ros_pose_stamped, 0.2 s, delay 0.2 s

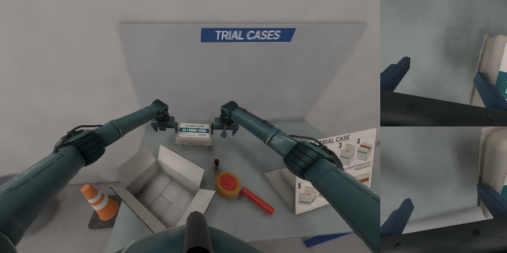R 669 -158 135, 35 -6 -93, 5 100 -4, 108. L 677 166 134, 37 3 -93, -2 -100 -5, 108. Base. Camera 116 4 608, 79 3 -62, 4 -100 0
right_pose: {position: {x: 0.6686, y: -0.1584, z: 0.1347}, orientation: {x: 0.021, y: 0.983, z: -0.027, w: 0.180}}
right_gripper: {position: 0.1075}
left_pose: {position: {x: 0.6769, y: 0.1661, z: 0.1336}, orientation: {x: -0.982, y: 0.015, z: -0.188, w: 0.020}}
left_gripper: {position: 0.1076}
base: {forward: 0.0000, left: 0.0000, turn_left: 0.000}

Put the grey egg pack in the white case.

right_pose: {position: {x: 0.6685, y: -0.1470, z: 0.2175}, orientation: {x: 0.017, y: 0.983, z: -0.008, w: 0.183}}
right_gripper: {position: 0.1097}
left_pose: {position: {x: 0.6779, y: 0.1545, z: 0.2163}, orientation: {x: -0.982, y: 0.017, z: -0.191, w: 0.001}}
left_gripper: {position: 0.1099}
base: {forward: -0.0001, left: -0.0002, turn_left: 0.000}
